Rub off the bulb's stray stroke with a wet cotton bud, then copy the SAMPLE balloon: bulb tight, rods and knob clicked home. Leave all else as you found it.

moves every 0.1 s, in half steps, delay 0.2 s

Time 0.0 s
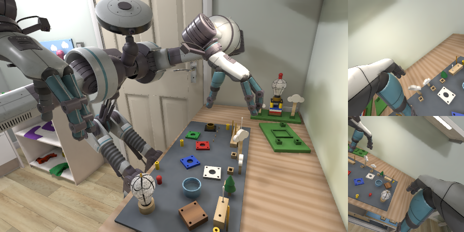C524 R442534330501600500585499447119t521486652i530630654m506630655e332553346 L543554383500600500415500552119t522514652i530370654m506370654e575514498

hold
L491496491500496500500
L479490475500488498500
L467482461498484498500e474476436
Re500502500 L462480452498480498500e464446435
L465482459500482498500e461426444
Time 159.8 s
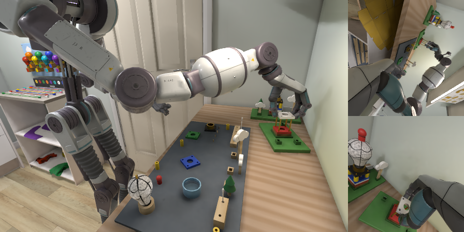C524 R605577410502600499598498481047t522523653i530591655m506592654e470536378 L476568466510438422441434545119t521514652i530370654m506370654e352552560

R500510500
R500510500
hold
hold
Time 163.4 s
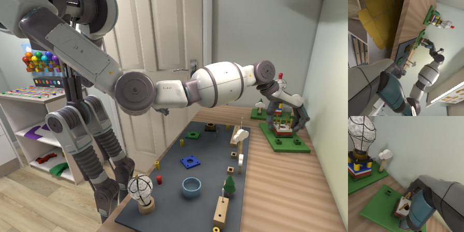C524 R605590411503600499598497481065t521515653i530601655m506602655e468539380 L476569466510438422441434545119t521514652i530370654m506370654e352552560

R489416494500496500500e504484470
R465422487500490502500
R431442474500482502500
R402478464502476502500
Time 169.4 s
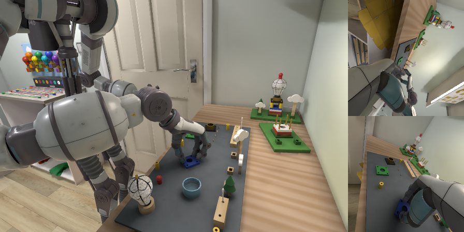C524 R508594376500600500592500540031t521530653i530579654m506584654e382543315 L476569466510438422441434545119t521514652i530370654m506370654e352552560

hold
hold
hold
R502480500
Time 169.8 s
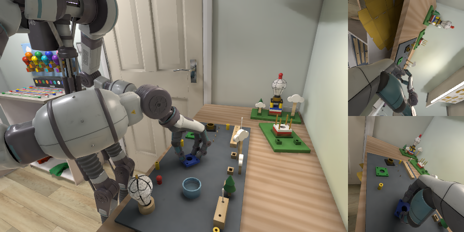C524 R508593376500600500592500540031t521530653i530579654m506584654e382542315 L476568466510438422441434545119t521514652i530370654m506370654e352552560

R507460505498504500500
R528456518498512500500
R550472535500522500500
R568486548500530500500
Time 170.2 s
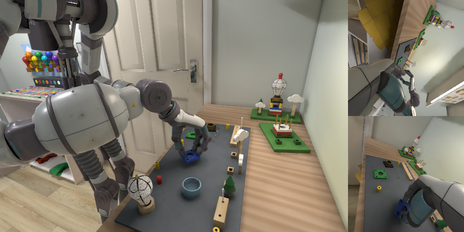C524 R509588377500600499592500538031t521530653i530579654m506584654e384542314 L476568466510438422441434545119t521514652i530370654m506370654e352552560

R577492555500536500500
R581494557500536500500
R581494559498536500500
R579496557498538498500
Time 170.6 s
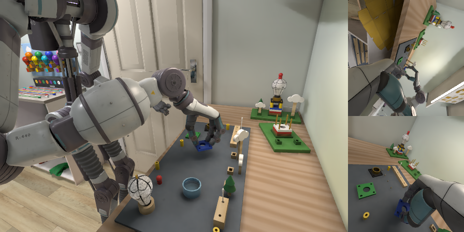C524 R523585386499600500599500517031t521530653i530579654m506584654e396551326 L476569466510438422441434546119t521514652i530370654m506370654e352553560

R581496557498538498500
R581496557498538498500
R581496559498536500500
R581498559498536500500
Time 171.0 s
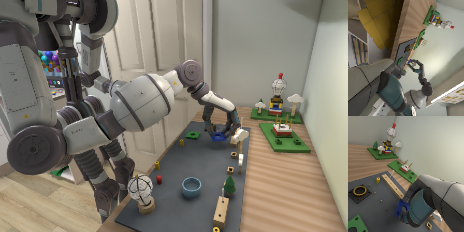C524 R540584398499600501600501491031t521530653i530579654m506584654e413560345 L476568466510438422441434546119t521514652i530370654m506370654e352553560

R577498557498536498500e581496588
R562510547498530498500e567486556
R544522532498520498500e549482523
R524534515498510498500e523490507
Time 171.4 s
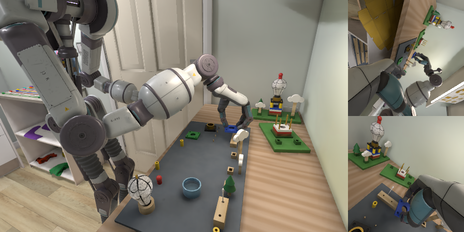C524 R556583410499600501594501466031t521530653i530579654m506584654e431562365 L476568466510438422441434546119t521514652i530370654m506370654e352553560

R509530505498504498500e503500505
R500518500e496502501
hold
hold
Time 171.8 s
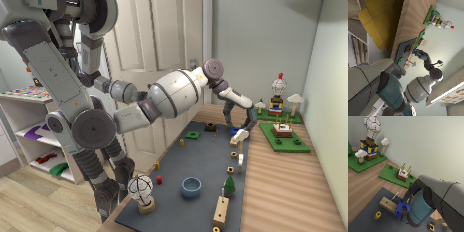C524 R560589412500600499591500459031t521530653i530579654m506584654e437560368 L476568466510438422441434545119t521514652i530370654m506370654e352552560

hold
R500502500
hold
hold
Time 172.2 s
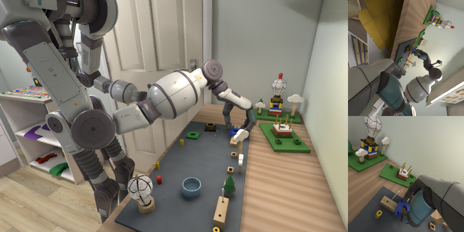C524 R560590413500600499591499459031t521530653i530579654m506584654e437560368 L476569466510438422441434545119t521514652i530370654m506370654e352552560

R500502500502502500500
R500506500502506498500
R500508500502506498500
R500508500500504498500
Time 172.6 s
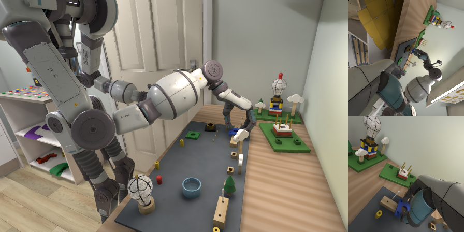C524 R560590413500600500591500458031t521530653i530579654m506584654e437560368 L476569466510438422441434545119t521514652i530370654m506370654e352552560

R502506500
R500508500500502500500
R500500500500500500500
hold
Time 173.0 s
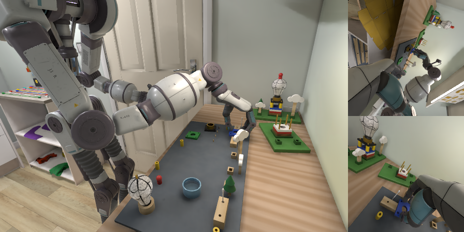C524 R560591413502600501590499456031t520530653i530579654m506584654e436561370 L476568466510438422441434545119t521514652i530370654m506370654e352552560

hold
hold
hold
hold
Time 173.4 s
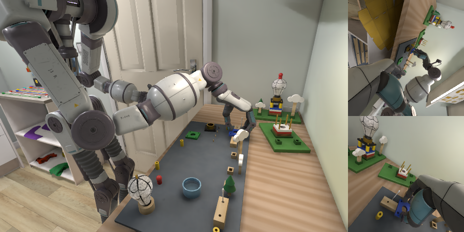C524 R560591413502600501590499456031t520530653i530579654m506584654e436561370 L476569466510438422441434545119t521514652i530370654m506370654e352552560

Ri499494498
Rt502504499i499501499m500501499
Rt501494500i500513500m500509500
Rt501487501i500519501m500513501
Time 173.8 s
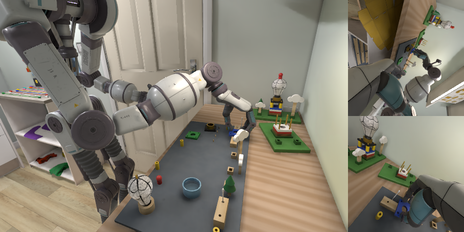C524 R560591413502600501590499456031t520530653i530579654m506584654e436561370 L476569466510438422441434545119t521514652i530370654m506370654e352552560

Rt500485501i500517501m500512501
Rt500491500m500507500
hold
Rt500499500
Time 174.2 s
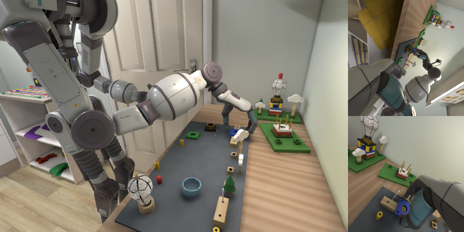C524 R560591413502600501590499456058t521518653i530598655m506597655e436561370 L476569466510438422441434545119t521514652i530370654m506370654e352552560

hold
hold
hold
hold
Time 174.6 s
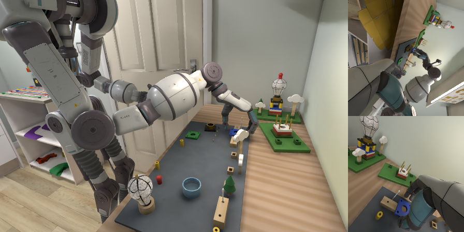C524 R560591413502600501590499456062t521516653i530599655m506599654e436561370 L476569466510438422441434545119t521514652i530370654m506370654e352552560

hold
hold
hold
hold
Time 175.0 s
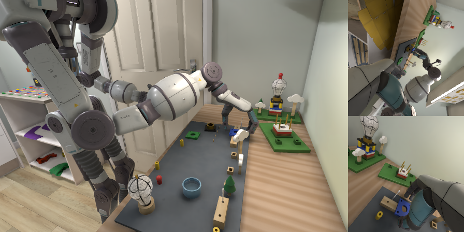C524 R560591413502600501590499456062t521516653i530599655m506599654e436561370 L476569466510438422441434545119t521514652i530370654m506370654e352552560

hold
R500508502500498502500
R498514502500496502500
R498516502500496502500
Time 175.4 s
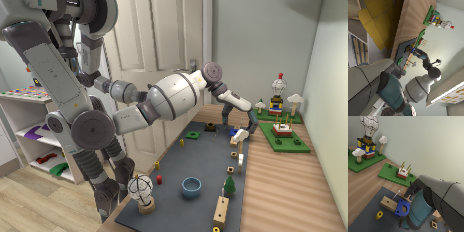C524 R560591413502600501590499456062t521516653i530599655m506599654e436561370 L476569466510438422441434545119t521514652i530370654m506370654e352552560

R498514502500496502500
hold
hold
hold
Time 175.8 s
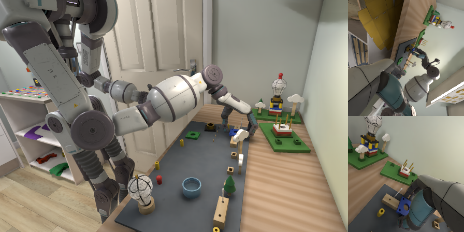C524 R560594413500600500591500459062t521516653i530599655m506599654e435562370 L476569466510438422441434545119t521514652i530370654m506370654e352552560

Rt500503500i500498500m500498500
Rt500506500i500495500m500495500
hold
Rt500504500i500495500m500495500
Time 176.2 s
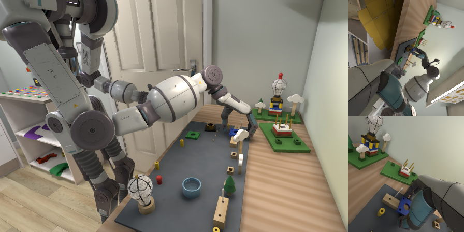C524 R560594413500600500591500459060t521518653i530598655m506598654e435562370 L476569466510438422441434545119t521514652i530370654m506370654e352552560

Rt500504500i500495500m500495500
Ri500495500m500495500
Rt500499500i500499500m501500500
Rt500504500i500498500m500500499
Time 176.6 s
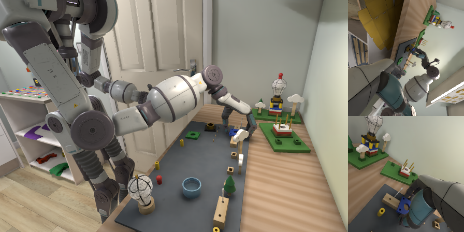C524 R560594413500600500591500459049t521522653i530592655m506592655e435562370 L476569466510438422441434545119t521514652i530370654m506370654e352552560

Rt500508499i500497499m500499499
Rt501510498i500495499m500497499
hold
Rt501509499i500493499m500496500
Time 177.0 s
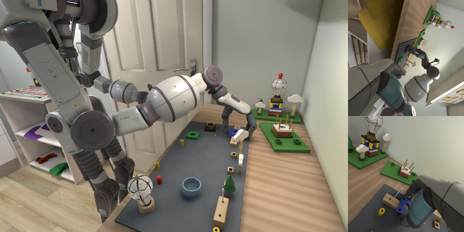C524 R560594413500600500591500459048t521523653i530592655m506592654e435562370 L476569466510438422441434545119t521514652i530370654m506370654e352552560

hold
Rt500509499
hold
R500496500
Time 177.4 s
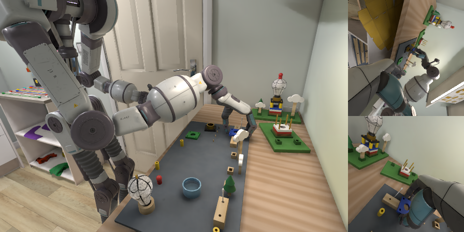C524 R560594413500600500591500459047t522523653i530591655m506591655e435562370 L476569466510438422441434545119t521514652i530370654m506370654e352552560

R502474500
R508448499500498500500
R524422499500496500500
R545418498500494500500
